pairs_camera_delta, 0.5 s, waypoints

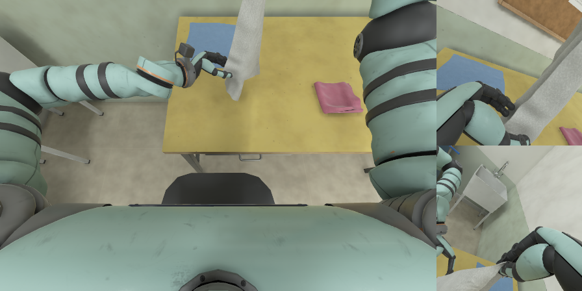R 67 -328 201, -12 26 96, -89 -45 1, 0, tips 11 38 104, 19 40 105, 3 40 106. L 25 -216 411, 93 9 35, 10 86 -50, 40, tips 13 -13 104, 18 -66 105, 3 -66 105. Base. Head 0 63. Camera 1325, 0 -32 -95

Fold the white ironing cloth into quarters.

R: position x=+0 y=+0 z=+0 thumb thumb_x=+6 thumb_y=+32 thumb_z=-20 index index_x=-5 index_y=-23 index_z=-14 middle middle_x=+2 middle_y=-14 middle_z=-9 | L: position x=+0 y=+0 z=+0 thumb thumb_x=+0 thumb_y=+0 thumb_z=+0 index index_x=+0 index_y=+0 index_z=+0 middle middle_x=+0 middle_y=+0 middle_z=+0 | base forward=+0 left=+0 turn_left=+0.0 | head pan=+0.0 tilt=-0.1
